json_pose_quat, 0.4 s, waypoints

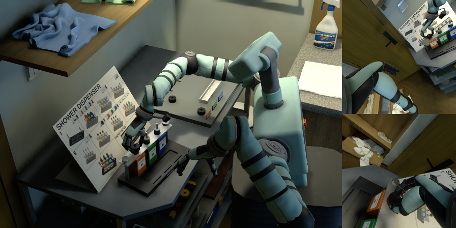R 555 100 136, -1 -1 -100, 72 69 -1, 26, tips 13 22 104, 20 60 105, 5 61 105. L 301 383 315, 0 0 -100, -100 0 0, 81, tips 13 10 103, 18 -89 104, 3 -90 105. Base. Camera 203 1410 1329, 13 -78 -61, -99 -15 -2
{"right": {"position": [0.555, 0.100, 0.136], "rotation": [0.002, -0.391, -0.921, 0.005], "gripper": 0.026, "thumb": [0.013, 0.022, 0.104], "index": [0.020, 0.060, 0.105], "middle": [0.005, 0.061, 0.105]}, "left": {"position": [0.301, 0.383, 0.315], "rotation": [0.001, 0.707, -0.707, -0.001], "gripper": 0.081, "thumb": [0.013, 0.010, 0.103], "index": [0.018, -0.089, 0.104], "middle": [0.003, -0.090, 0.105]}, "base": [0.000, 0.000, 0.000]}

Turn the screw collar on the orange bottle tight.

{"right": {"position": [0.557, 0.101, 0.136], "rotation": [-0.002, -0.737, -0.676, 0.002], "gripper": 0.011, "thumb": [0.013, 0.025, 0.103], "index": [0.020, 0.058, 0.105], "middle": [0.005, 0.059, 0.104]}, "left": {"position": [0.302, 0.384, 0.315]}}
